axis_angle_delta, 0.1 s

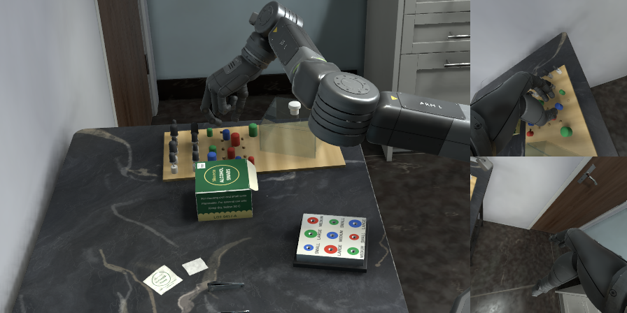R 564 -149 237, 0 0 -100, 100 0 0, 96, tips 15 -12 123, 21 106 124, 4 106 125, -13 107 122, -28 104 102. L 716 226 60, 3 3 -100, -75 -66 -4, 20, tips 15 -29 124, 24 -64 125, 6 -65 125, -10 -41 66, -21 -39 60. Camera 63 1330 796, 42 -73 -55, -88 -47 -5

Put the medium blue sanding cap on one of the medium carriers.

right position: 0.0 0.0 0.0; rotation: -0.09 0.27 -0.96 0.1
left position: 0.0 0.0 -0.3; rotation: -0.42 0.82 0.39 0.1; gripper: 2.0; thumb: 0.0 0.0 0.0; index: 0.0 0.1 0.0; middle: 0.0 0.1 0.0; ring: 0.0 0.0 0.0; little: -0.1 0.0 0.0
